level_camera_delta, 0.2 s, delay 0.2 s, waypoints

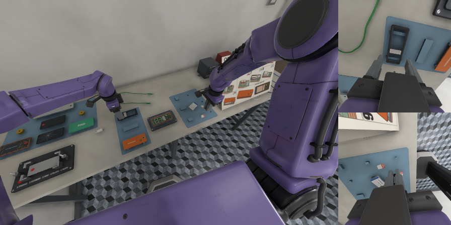R 221 511 400, 0 100 0, 42 0 -91, 8. L -274 508 366, 0 100 0, 41 0 -91, 62. Base. Head -17 54. Camera 1412, 0 81 58, 100 0 0

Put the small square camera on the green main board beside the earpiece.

R351500476500500500499 L500501501 B500500500
